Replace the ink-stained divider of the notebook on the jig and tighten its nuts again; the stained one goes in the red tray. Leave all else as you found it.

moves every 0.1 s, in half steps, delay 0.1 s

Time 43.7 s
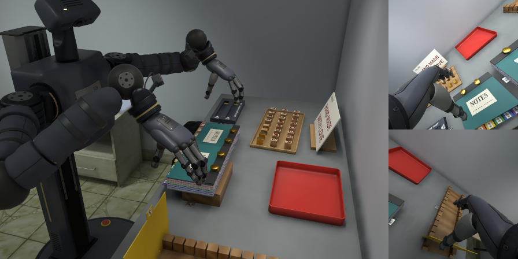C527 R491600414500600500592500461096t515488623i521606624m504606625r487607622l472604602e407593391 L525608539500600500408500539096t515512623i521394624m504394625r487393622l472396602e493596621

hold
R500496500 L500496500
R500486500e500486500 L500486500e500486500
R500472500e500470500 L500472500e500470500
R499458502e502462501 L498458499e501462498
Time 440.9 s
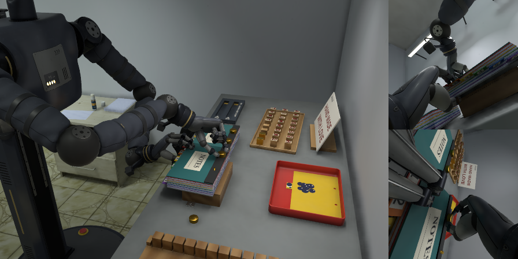C527 R520631483549571449571501570009t518533620i515569624m507545563r490543556l478542551e434590425 L495640500593519470482598506034t515477624i523428625m506428624r489457556l478458551e448619587

Ri500498499 Lt507450473
Rt500508498
Rt500509498
Rt501509497
Ri500497500
Rt501510497
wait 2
Ri500496499
Rt500510496
R502498501500494500500
R500490500500478500500
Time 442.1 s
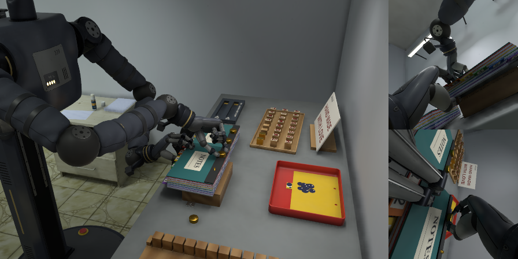C527 R520630483550571449571501570008t518533621i515569624m507545563r490543556l478542551e434590425 L495640500593519470482598506034t515477624i523428625m506428624r489457556l478458551e448619587

R499484497502460501500e490470451
R499486496502444501500t500509497e486456437
R500490494500436500500i500495499e488444438
R499498491500438500500i500501500e493430448
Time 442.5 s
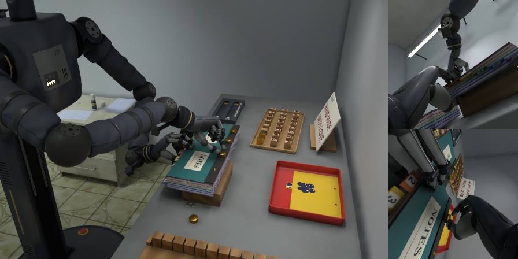C527 R519628484564571471540501592002t519538619i515565623m507545563r490543556l478542551e431582413 L495640500593519470482598506034t515477624i523428625m506428624r489457556l478458551e448619587

R500496494502444501500t500504499e508396467
R502500492502456501500t499503499i499503501
R504506493502470501500t500502499e517420505
R506510495503480499500t500501499i500501500e515450513
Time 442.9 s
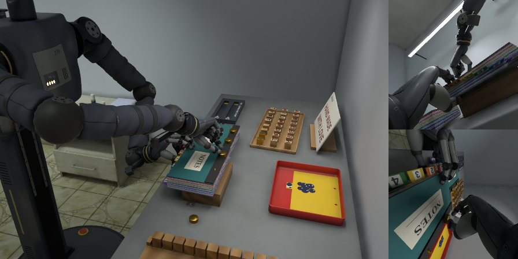C527 R519628483570571492510501600002t518539619i515568624m507545563r490543556l478542551e433567409 L495640500593519470482598506034t515477624i523428625m506428624r489457556l478458551e448619587

R508514496t500499500e508482509
R505516497e501508503
Rt501499501e498512499
R503510499t499500503i501494500m500498511r500497510l501497509
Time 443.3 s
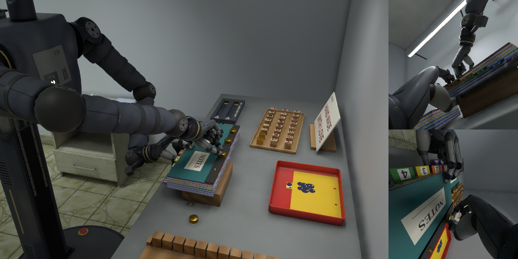C527 R519629483571570498504500600004t516537618i515568624m507545563r490543556l478542551e434561410 L495640499593519470482598506034t515477624i523428625m506428624r489457556l478458551e448619587

R503510497t502518496i505474492m500498509r500498508l501498507
R503510497t505534483i508459479m500499504r500499504l500499503
Rt507539477i508457474m500500497r500500497l500501498
R506514494497500501500t507543473i506461476m500500497r500500497
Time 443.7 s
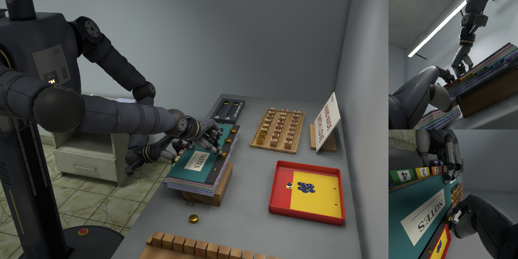C527 R519629483571570498503499600000t516537622i517560623m507543570r490541562l479540556e434561410 L495640499593519470482598506034t515477624i523428625m506428624r489457556l478458551e448619587

Rt507542473i507461475m500500497r500500497l501501498
Rt507542472i508460474m500500497r500501497l501501498
Rt507540473i508461475l500501498
Rt506537477i507463478m500500497r500501498l500500498
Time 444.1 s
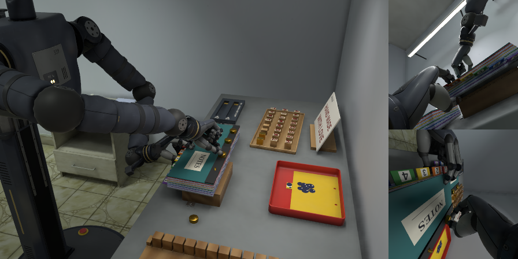C527 R519629483571570498503500600000t515538622i516561623m507543565r490541558l479541553e434561410 L495640499593519470482598506034t515477624i523428625m506428624r489457556l478458551e448619587

Rt506534480i507466481m500501498r499501498l500501498
Rt505533482i506468483
Rt505531483i506470484m500501499r500501499l500501499
Rt505530484i506471485r500501499
Rt505529485i505472486
hold
Ri505473487
hold
Ri505472486
hold
Rt505530484i506471485
hold
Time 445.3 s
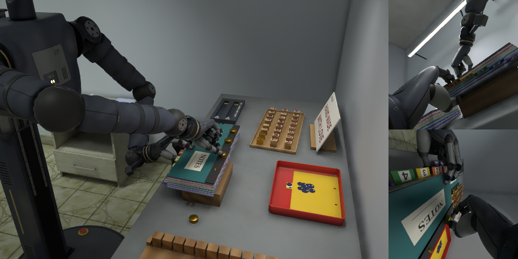C527 R519629483571570498503500600000t515538622i516560623m507545563r490543556l478542551e434561410 L495640499593519470482598506034t515477624i523428625m506428624r489457556l478458551e448619587

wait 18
R506506495
R505498497t504526487i505474488
R505498497500500500500t503518493i504482493m500500502r500499502l500499501
R505498497t501502499i501496499m499499507r500498506l501499503
Rt499486502i498511502l501497506
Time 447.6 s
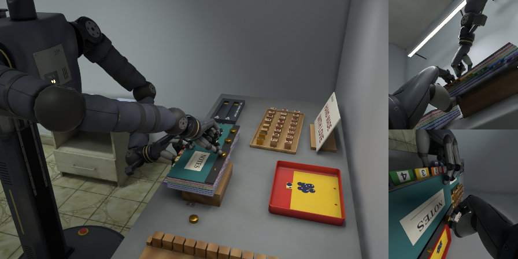C527 R519628483571571498503500600000t516537622i518560623m507544564r490542557l478541551e434561410 L495640500593519470482598506034t515477624i523428625m506428624r489457556l478458551e448619587

R507504498500502500500t498488502i498509502m500498508r500499508l501498507
R505508497t498481502i497515502m500500505r500499505
R503510499t500491501i499508501m500500504r500499503 Lt507450473
R501510498t500496500i499504500r500500502l500500501
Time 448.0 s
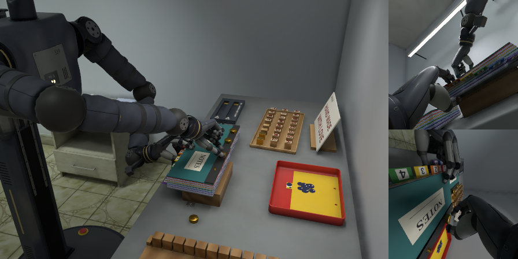C527 R519629483571571498504500600019t514523624i515571625m506543573r490540565l479539559e434561410 L495640500593519470482598506034t515477624i523428625m506428624r489457556l478458551e448619587

R501510498t501500500r500500501l500500501
R500508500i500499500
Ri500499500
hold
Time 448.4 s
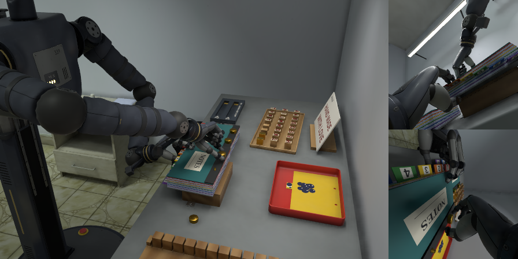C527 R520631483571571498504500600022t515521624i515573625m506543574r490540566l479539560e434562410 L495640500593519470482598506034t515477624i523428625m506428624r489457556l478458551e448619587

Rt500504500i500496500
R501500498t500512500i501488500
R501500496t500509500i500490500
Rt501514497i502486497m500500499r500500499l500500499
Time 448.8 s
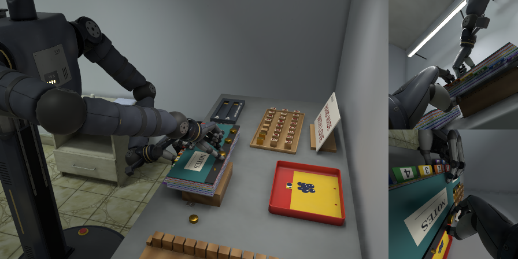C527 R520631483571571498503500600011t515529624i515567626m506543574r490540566l479539560e434562410 L495640500593519470482598506034t515477624i523428625m506428624r489457556l478458551e448619587

Rt503528488i505471487m500500497r500500497l500500497
Rt506543475i509456473l501500497 Lm499522491
Rt507546472i510454469m500500497r500500497
Rt507547471i511452468m500500497r500500497l501501497
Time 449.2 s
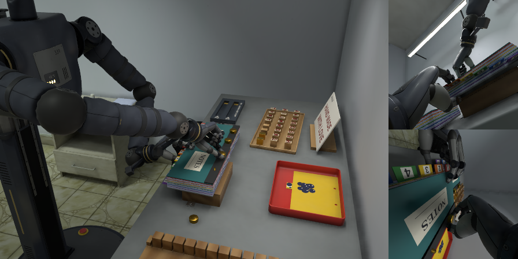C527 R520631483571571498504500600007t515532623i515565625m506543571r490540563l479539557e434562410 L495640500593519470482598506034t515477624i523428625m506428624r489457556l478458551e448619587

R499500497m500500497
Rt507543473i511449467m500500497r500500497
Rt507541474m500500497r500500497l500500498
hold
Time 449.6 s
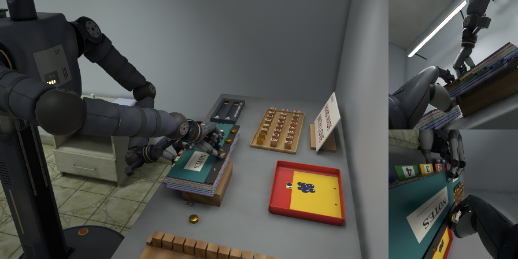C527 R520631482571571498504500600005t515536622i515569625m506543566r490540559l479540553e434562410 L495640500593519470482598506034t515477624i523428625m505428624r489457556l478458551e448619587

Ri512447466m500500497r500501497l500500498
hold
hold
Rm500501498r500501499l500501499
hold
hold
Rm500501500r499501499l500501499
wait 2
R500498500500504500500
R497500501500508500500
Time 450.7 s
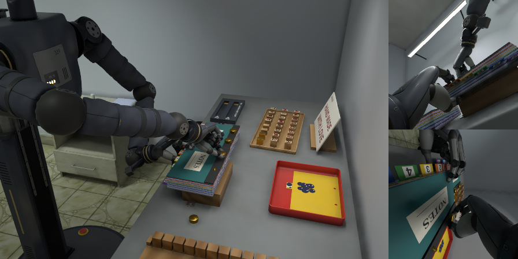C527 R520631482571571498504500600005t515536622i515569624m506545563r490542556l478542551e434562410 L495640500593519470482598506034t515477624i523428625m505428624r489457556l478458551e448619587

R497500503500516500500
R498500499500526500500
R498498499500532500500
R500498500500532500500
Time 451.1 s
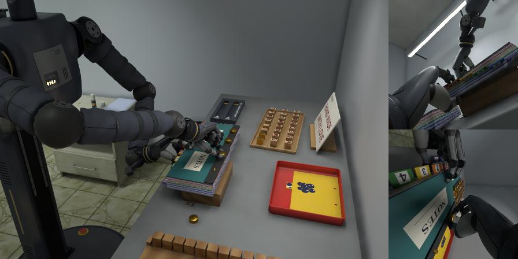C527 R519631482569571488518500598006t513536622i515569624m506545563r490542556l478542551e431575409 L495640500593519470482598506034t515477624i523428625m505428624r489457556l478458551e448619587

R502498501498532499500
R499498502498532499500 Lm500522492
R497498503500532500500t508539476r500501500e502534521
R497498503500530500500
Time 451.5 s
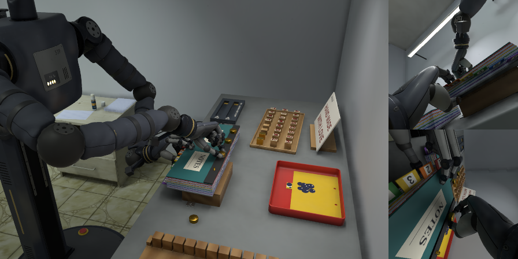C527 R520631482566571474537500593004t514537622i515569624m506545563r490542556l478542551e430583412 L495640500593519470482598506035t515478624i523428625m506428624r489457556l478458551e448619587

R495496503500520500500
hold
R492498504500502500500
Rt508533478
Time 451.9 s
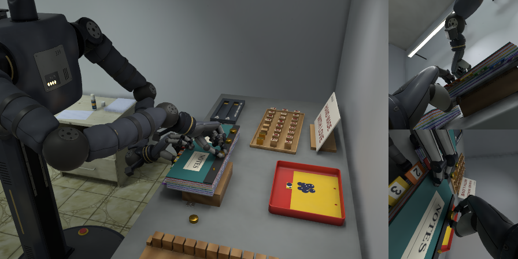C527 R520631481561571465550500587000t514542621i515568624m506545563r490543556l478542551e430586415 L494640500594519470482598506034t515478624i523428625m506428623r489457556l478458551e448619587

hold
Li498524493m500521492
Rt509526482i509461475 Li498522493m500520493
Rt509522485i509462476
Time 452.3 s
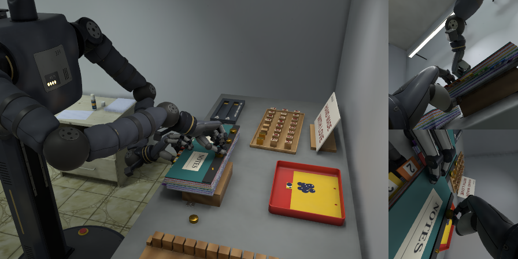C527 R521630481561570464551500586000t512552615i516557621m506545563r490543556l478542551e431586415 L494640500594518470483598506035t516479624i523429624m507429623r489457555l478458551e448620587

Rt503481509i498511504m500499505r500498504l501498504
Rt505497504i501494499m500499510r500497509l501497508
Rt507512495i504480490m500499506r500498505l501498505 Li498522494
Rt508518491i505475488m500500499r500501499l500501500
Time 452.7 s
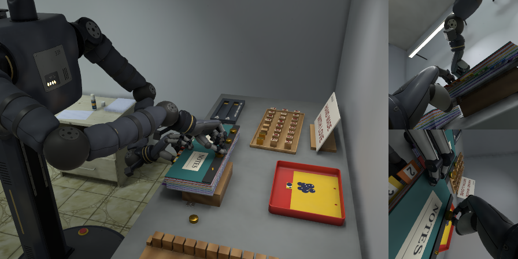C527 R520630482562570464550500586000t510547620i515562625m507543569r490540562l479539556e431586415 L494640500594518470483598506035t516479624i523429624m507429623r489457556l478458551e448620587

Rt507513495i504479491m500500497r500500497l501501498 Lt505448472
Rt505502500i503485494m500500497r500500497l501501498
Rt504499502i502488496m500500497r500501497l500501498
Rt504496503i502491497r500501497
